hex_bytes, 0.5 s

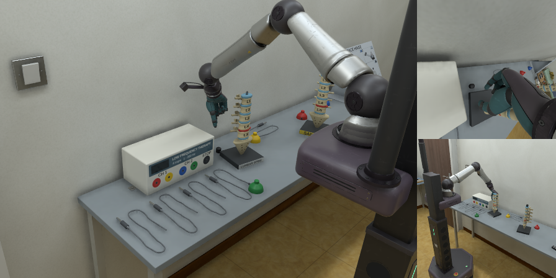R 50 661 1417, 18 97 -17, 9 16 98, 18, tips 15 23 124, 15 70 125, 6 44 74, -10 40 66, -21 39 60. Base. Camera 817, 2 46 89, 100 -4 0

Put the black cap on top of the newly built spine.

8229E4B00800800800CF0800800800800800800800800800800800800800800800800800800
